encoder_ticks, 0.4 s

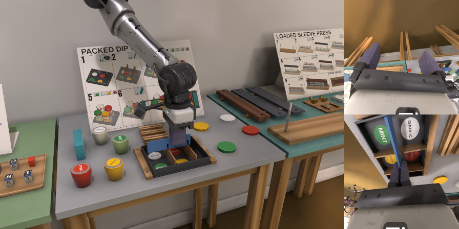R joints -18 36 -47 96 11 -58 -60, 136 -244 864, 0 0 -100, -94 -34 0, 2. L joints 17 22 -36 97 28 -97 36, 440 179 1056, 0 0 -100, 0 -100 0, 94. Torso joints 688. Base. Camera 760 -262 1231, -91 1 -42, 1 100 -1
1847,2457,1519,3136,2176,1390,1363,2,2242,2302,1637,3149,2368,941,2460,94,688,0,0,2048

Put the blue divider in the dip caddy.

1854,2447,1515,3108,2176,1407,1358,0,2243,2302,1637,3149,2368,941,2460,94,688,0,0,2048
